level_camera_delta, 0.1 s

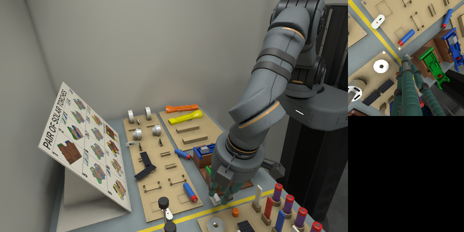R 96 474 431, -12 95 27, -40 -30 86, 27. Base. Camera 1324, -3 48 88, 100 6 0

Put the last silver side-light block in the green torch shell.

R498508504500501502500 B500500500
